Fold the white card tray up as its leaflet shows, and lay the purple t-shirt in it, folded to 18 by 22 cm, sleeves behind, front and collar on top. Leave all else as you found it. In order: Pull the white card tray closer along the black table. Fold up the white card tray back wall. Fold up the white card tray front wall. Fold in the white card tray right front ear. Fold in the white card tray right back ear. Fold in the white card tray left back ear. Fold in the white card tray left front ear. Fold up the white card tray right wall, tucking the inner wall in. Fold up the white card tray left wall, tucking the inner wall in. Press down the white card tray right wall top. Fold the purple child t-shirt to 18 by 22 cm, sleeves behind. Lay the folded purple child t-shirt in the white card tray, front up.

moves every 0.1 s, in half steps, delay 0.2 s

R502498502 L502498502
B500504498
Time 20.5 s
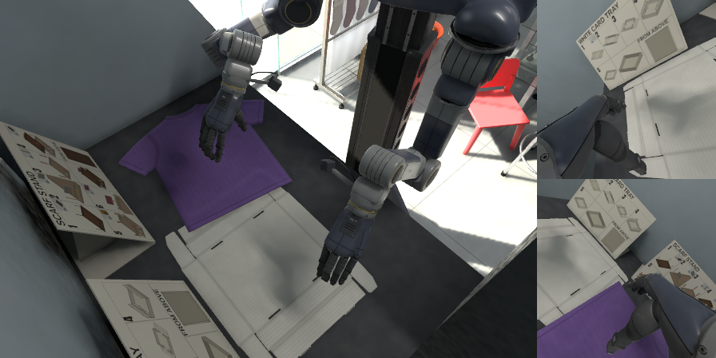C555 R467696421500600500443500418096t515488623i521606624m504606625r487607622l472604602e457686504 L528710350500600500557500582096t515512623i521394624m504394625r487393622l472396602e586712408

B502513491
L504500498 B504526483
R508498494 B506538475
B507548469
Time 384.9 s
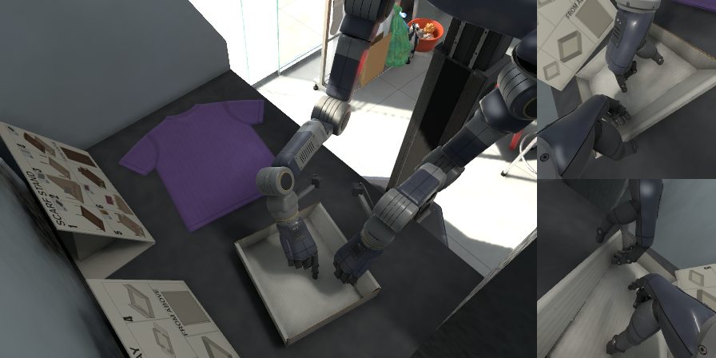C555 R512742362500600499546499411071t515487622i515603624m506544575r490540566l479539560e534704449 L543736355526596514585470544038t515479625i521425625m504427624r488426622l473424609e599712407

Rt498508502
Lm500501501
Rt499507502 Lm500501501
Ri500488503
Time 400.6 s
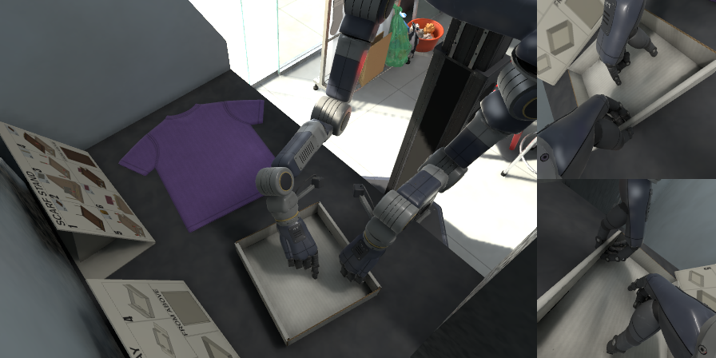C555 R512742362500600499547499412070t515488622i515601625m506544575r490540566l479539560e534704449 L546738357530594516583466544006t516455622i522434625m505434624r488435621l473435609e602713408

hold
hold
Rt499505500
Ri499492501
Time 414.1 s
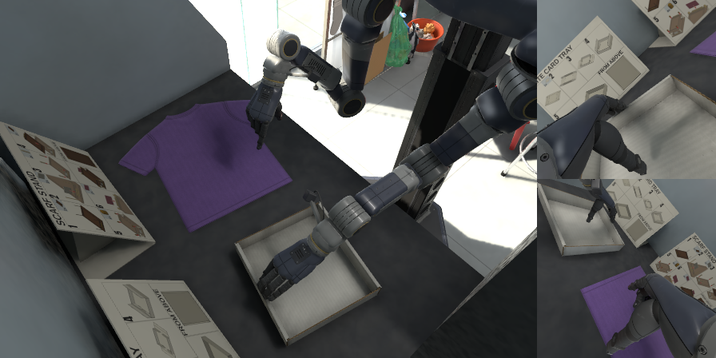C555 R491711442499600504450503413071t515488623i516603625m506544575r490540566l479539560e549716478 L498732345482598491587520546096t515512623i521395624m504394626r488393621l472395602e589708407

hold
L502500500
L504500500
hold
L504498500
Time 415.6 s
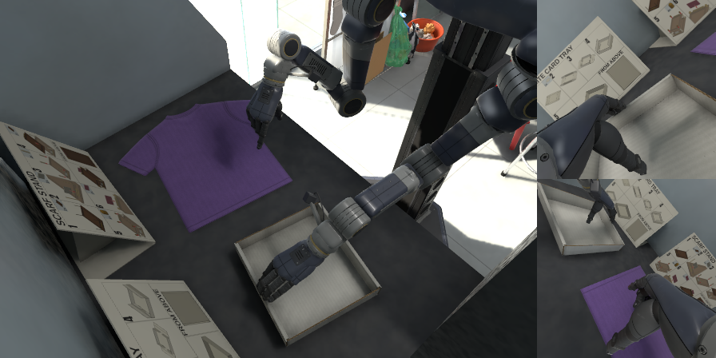C555 R491711442499600504450503413071t515488623i516603625m506544575r490540566l479539560e549716479 L498733345481598490586522546096t515512623i521394624m504393625r488393621l472395602e589709407

L504524502
L504524502
L504524502m500504501
L504526502i500504502m500505502
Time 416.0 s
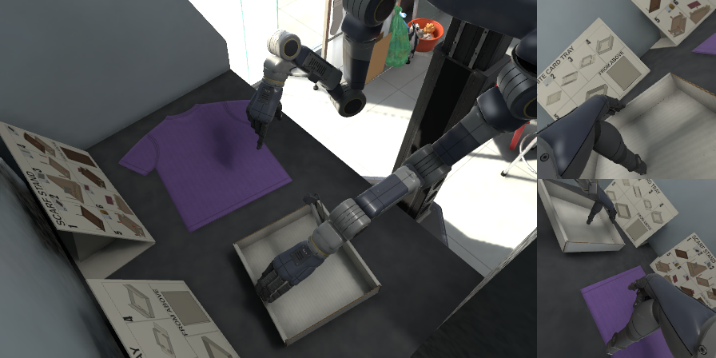C555 R491711442499600504450503413071t515488623i516603625m506544575r490540566l479539560e549716478 L498734344479597489586524545096t515512623i521392623m504391624r488393621l472395602e590709407

L506526502i500505502m500506502r500501501
L506526502
Li500506502m500507502
Li500506502m500507503
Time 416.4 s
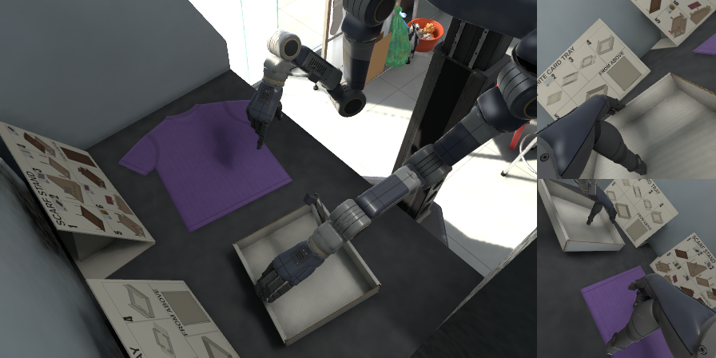C555 R491711442499600504450503413071t515488623i516603625m506544575r490540566l479539560e549716478 L498734344478597488586525545096t515512623i521392623m504391624r488392621l472395602e591709407

Li500507502m500508503
hold
Lr499501500
Li500506502m500507502
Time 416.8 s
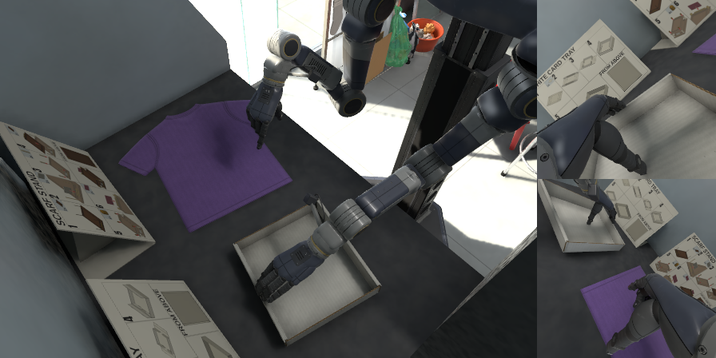C555 R491711442499600504450503413071t515488623i516603625m506544575r490540566l479539560e549716478 L497734344478597488585525545096t515512623i521393624m504392625r488393622l472395602e591709407

L506528502m500507502r500500499
Lr500499500
Li501506502m500507503
hold
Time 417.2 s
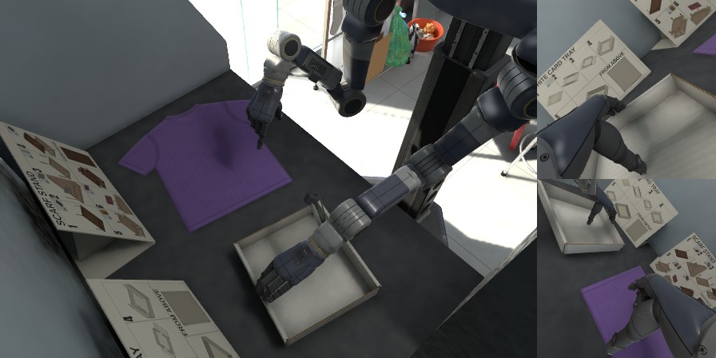C555 R491711442499600504450503413071t515488623i516603625m506544575r490540566l479539560e549716478 L497734344477597488585526545096t515512623i521394624m504393625r487393621l472395602e591709407

hold
hold
hold
Li500506501
Li500507502
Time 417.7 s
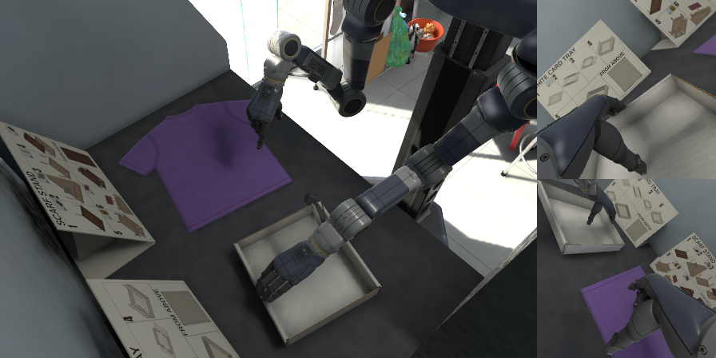C555 R491711442499600504450503413071t515488623i516603625m506544575r490540566l479539560e549716478 L497734344477597488585526545096t515512623i521395624m504394625r487393622l472395602e591709407

Li500507502
Li500508502
Li500509502
Li500510502m501505501
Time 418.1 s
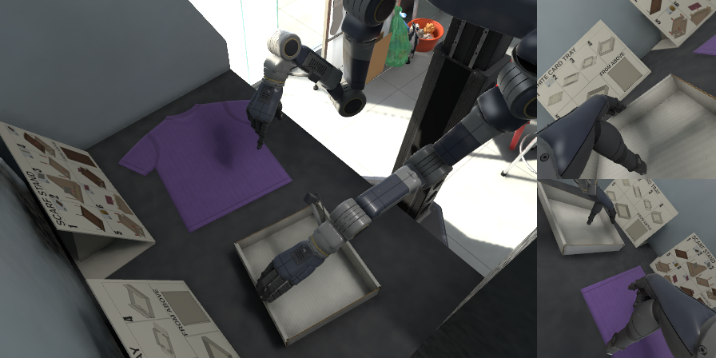C555 R491711442499600504450503413071t515488623i516603625m506544575r490540566l479539560e549716478 L497734344477597488585526545096t515512623i521396624m504394626r487393622l472395602e591709407

Li500511503
hold
Li500512503m500503501
Lm500502501
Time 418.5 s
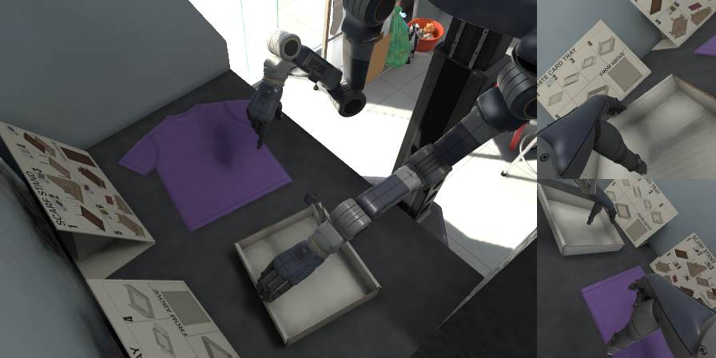C555 R491711442499600504450503413071t515488623i516603625m506544575r490540566l479539560e549716478 L497734344477597488585526545096t516512623i521397625m504396625r487393622l472395602e591709407

hold
Lm500501501
hold
Lm500500501
hold
hold
Lm501500501
Lm501499501
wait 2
Lm500499501
Rm500499500
Ri501503499m500500511r500499505l500500501
Ri503503499m499509531r499501525l501498514 Lm500498501
Ri505503499m498538545r497527549l499510538 Li501512503
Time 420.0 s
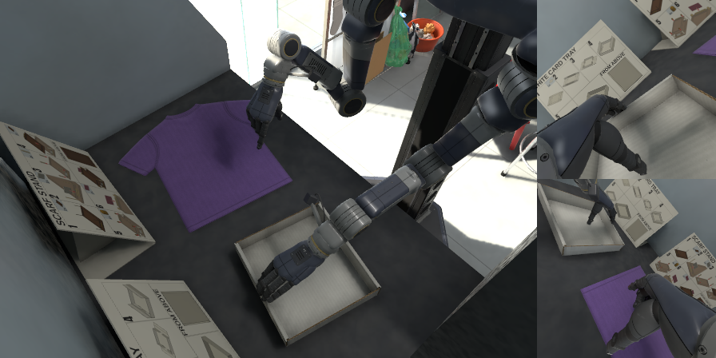C555 R491711442499600504450503413070t515488623i516603625m506543576r490540567l479539560e549716478 L497734344477597488585526546096t515512623i521397625m504395626r487393622l472395602e591709407

Rm498559535r498555548l494542545 Lm500498500
Ri502503499m499550516r498562525l492564525
Rm500523502r500534505l493551503
Rm500509500r500516498l499522495
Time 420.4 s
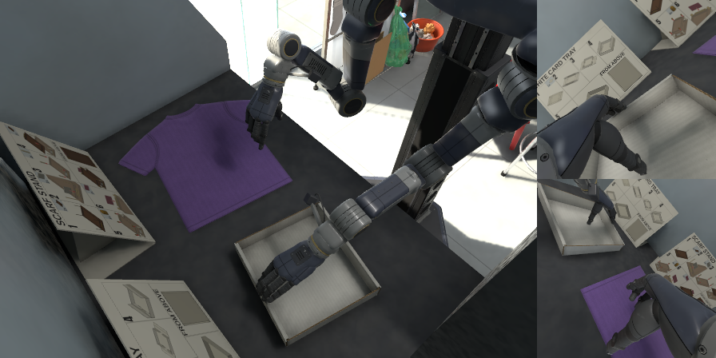C555 R491711442499600504450503413094t515488623i520602625m504590625r487579623l475565607e549716478 L497734344477597488585526546096t515512623i521396625m504393626r487393622l472395602e591709407

Rr500507499l501507496 Li500513503
R506502500500504500500t500508501i500493500m500491500r500494499l502491504 L508516502t500492501i500514502m500502500r500509500l500506504
R516506499500510500500t500512501i500490500r500490499l501490505 L508492504t500488501i500515501r500512500l500509505
R522510499500512500500t500515501i501489500m500489500r500490499l500489504 L510470504505500486500t500486501r500511500
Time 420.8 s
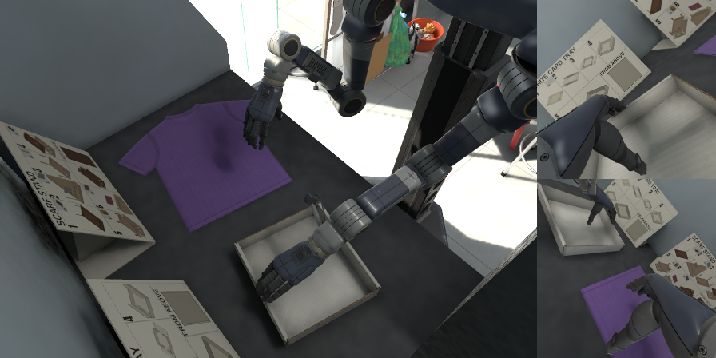C555 R491711442499600504450503414096t515488623i521602625m504606626r487605622l472601604e549716478 L497734344477597489585525546096t515512623i521396625m504391625r487393622l472395602e591709407

R526508501498512502500t500513500i501490500m500488500r500489500l500489502 L514452507509500484500t499487500i500513500r500511500l501508503
R528508503498514502500t500513500i500489500m500488500r500488500l500487501 L522448511509500484500t499487500i500511500r500511500l501510503
R526510503498514500500t500513500i500489500m500488500r500488500l500489500 L531458515507502486500t500487500i500511500r500511500l500509502
R524510501498514500500t500512500i500489500m500488500r500488500l500491499 L537472519506500488500t500487500i500512500r500511500l500513501
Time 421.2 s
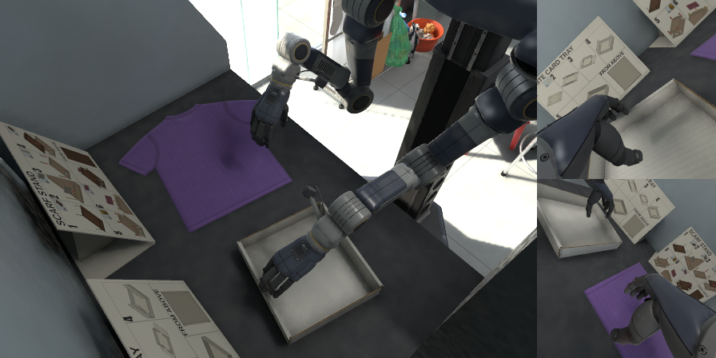C555 R496713442499600504442503418067t515506624i521587626m504588626r487589622l473584610e556716483 L500727346486599494587515546076t515494624i521413625m504394625r487410622l473407608e587707406

R524510499500514500500t500510500i500489500m500488500r500488500l500497500 L543482522504500492500t500489500i500511500r500512500l500513500
R526510501500514500500t500507500i500494500m500494500r500495500l500498500 L549488526504500494500t500498499i500501499m500503500r500495500l500495500
R526510501498514500500t500502500i500496500m500496500r500496500 L553492526t501487497i499506498m500509500r500493500l500492500
R526508501498514500500t500499500 L553496528502498496500t500499500i500503500m500507500r500506499l500504499
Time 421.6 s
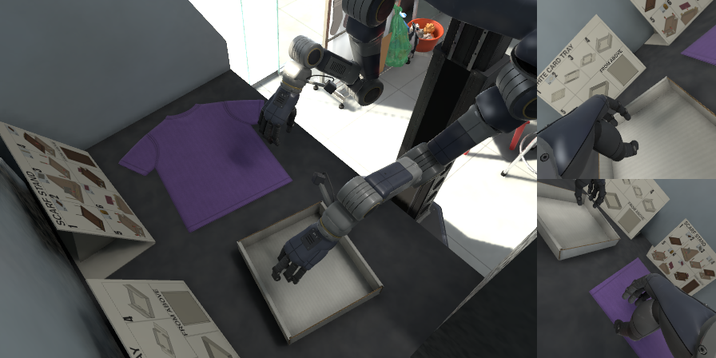C555 R501715442500600503433502425038t515520624i521573626m504573626r487573622l473574609e564715490 L509721350494600497588507546054t515479624i521427625m504394625r487424622l473423609e586707407

R526508501498512500500t500505499i500495499m500496499 L553496528502498494500t500500501m500512500
R524510501498512502500t500502500i500499500m500499500 L553496526504500494500t500503501m500512500r500507500l500510499
R524510501500514502500 L553496526504500496500m500512500r500503500e534512509
R524510501500514500500i500502500m500501500 L553496526502498496500m500512500
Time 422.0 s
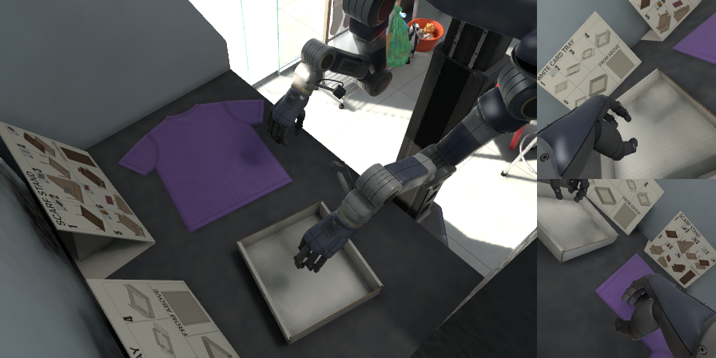C555 R506717442500600502426501433030t515524624i521569625m504569625r487571622l473573609e571713497 L521720356498600498588503548044t515477624i521430625m504406625r487427621l473424609e595711408

R524510501498514500500 L553496528502498496500m500512500
R524510501498514500500 L553496528504500496500m500512500
R526508501498514500500 L553496528504500494500t500495499i500504499m500501499
R524508501500514500500 L555496526502498494500t501480495i499511498m500502499
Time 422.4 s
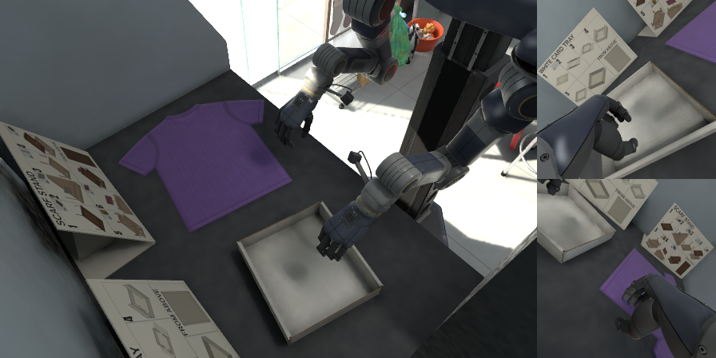C555 R511720443500600501419500441032t515523624i521570625m504570625r487571622l473573609e576710505 L532719363500600500588500548035t515477624i521430625m504422625r487428622l473427609e604714410

R524510501500514500500 L553496526502498496500t500501500i499500500m500501500
R520508501498510500500 L541498520504500496500t501494499i500502500m500506500
L520498511t499511502i501493501
Lt499508502
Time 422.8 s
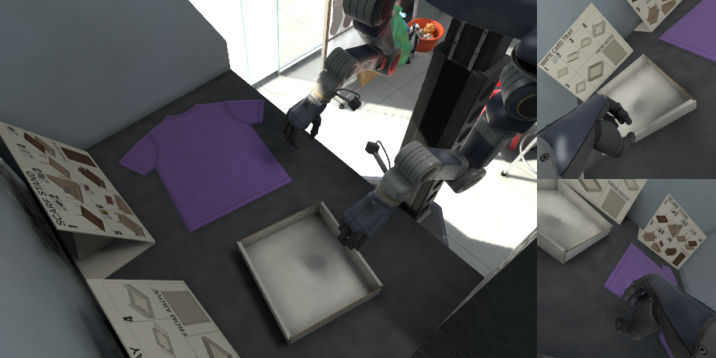C555 R516722443500600500413500450032t515523624i521570625m504570625r487571622l473573609e579707511 L544718368504600502587496549023t516469622i520435624m504426625r487428622l473427609e614716408

L498500500500500500500m500501501
hold
hold
B500497500
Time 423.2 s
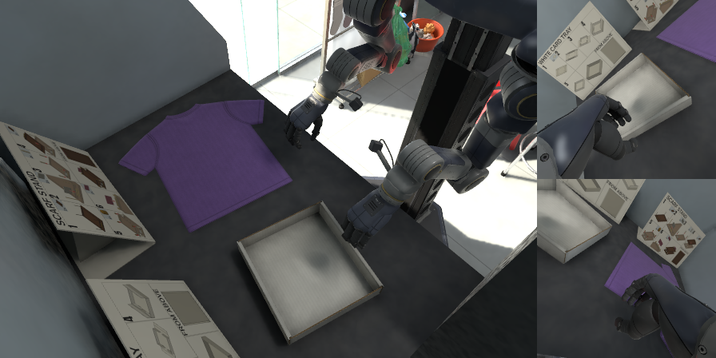C555 R517722443500600500413500451032t515523624i521570625m504570625r487571622l473573609e580706513 L545718369505600503587495549032t515477624i521430625m504430625r487428622l473427609e616716408

B500489500
R500500502 B500477500
B500466500
B500456500
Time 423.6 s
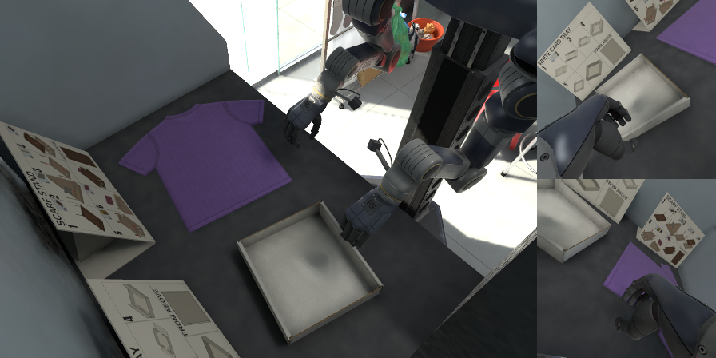C555 R515722444500600500413500451032t515523624i521570625m504570625r487571622l473573609e579706514 L544718370504600503587495549032t515477625i521430625m504430626r487428622l473427609e615716410

B500447500
B500441500
B500438500
B500438500
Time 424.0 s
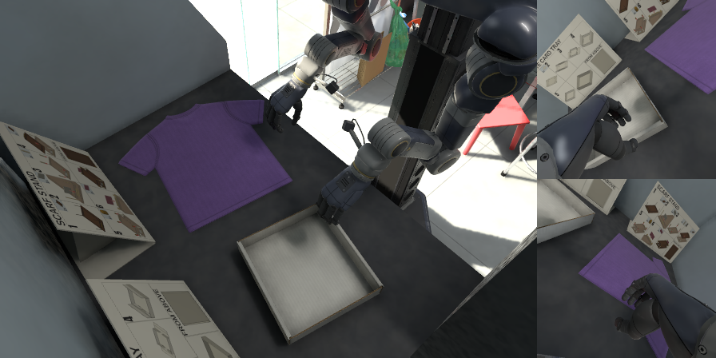C555 R501722461500600500413500451032t515523624i521570625m504570625r487571622l473573609e567706529 L530718387504600503587495549032t515477625i521430625m504430626r487428622l473427609e602716424

B500439500
B500442500
B500447500
B500455500
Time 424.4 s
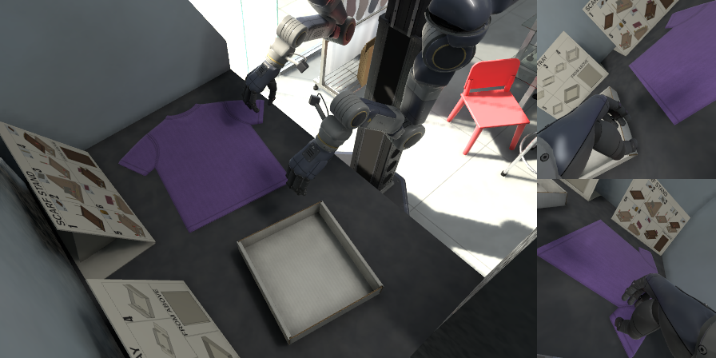C555 R483722482500600500413500451032t515523624i521570625m504570625r487571622l473573609e549706550 L512718409505600503587495549032t515477625i521430625m504430626r487428622l473427609e585716445

B500465500
B500476500
B500487500
hold
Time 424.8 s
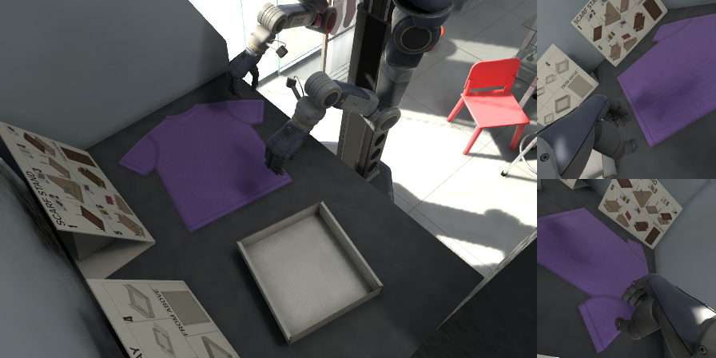C555 R471722497500600500413500451032t515523624i521570625m504570625r487571622l473573609e536706566 L499718423505600503587494549032t515477625i521430625m504430626r487428622l473427609e572716461

hold
hold
hold
hold
